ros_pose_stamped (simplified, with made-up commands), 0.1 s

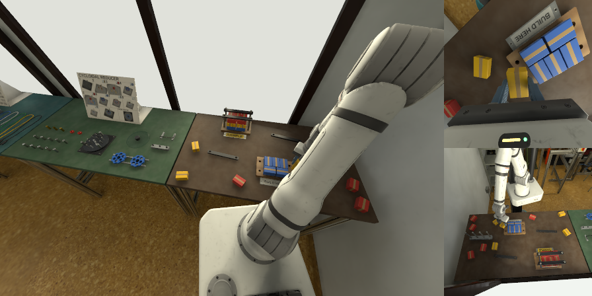R 350 -276 99, 0 0 -100, 71 71 0, 39. Base. Camera -2 143 741, 61 -5 -79, -9 -100 0
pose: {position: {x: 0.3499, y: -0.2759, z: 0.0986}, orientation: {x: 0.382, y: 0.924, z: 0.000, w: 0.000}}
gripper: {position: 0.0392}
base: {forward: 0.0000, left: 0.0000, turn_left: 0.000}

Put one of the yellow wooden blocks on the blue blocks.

pose: {position: {x: 0.3496, y: -0.2448, z: 0.1054}, orientation: {x: 0.245, y: 0.970, z: 0.000, w: 0.000}}
gripper: {position: 0.0293}
